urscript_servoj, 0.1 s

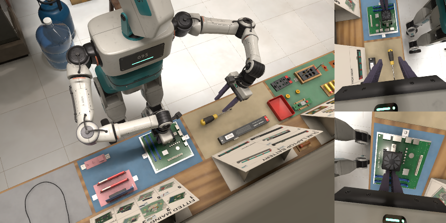R joints 77 18 -86 99 -103 92 -9, 412 -29 49, 0 -1 -100, 100 -1 0, 8. L joints 71 70 -57 107 -75 94 -51, 415 292 184, 0 -34 -94, -100 -1 0, 59. Torso joints 349. Base. Camera 770 -302 1335, -34 27 -90, 46 89 9
servoj([1.3356, 0.3209, -1.5012, 1.7314, -1.7898, 1.6070, -0.1632]) # right
rq_move(240) # right
servoj([1.2399, 1.2284, -0.9922, 1.8732, -1.3175, 1.6474, -0.8984]) # left
rq_move(138) # left
set_torso([0.349])
set_base([0.000, 0.000, 0.0000])

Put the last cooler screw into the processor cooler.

servoj([1.3334, 0.3233, -1.5042, 1.7475, -1.7972, 1.6040, -0.1490]) # right
rq_move(255) # right
servoj([1.2408, 1.2277, -0.9921, 1.8730, -1.3175, 1.6481, -0.8979]) # left
set_base([0.000, 0.000, -0.0001])
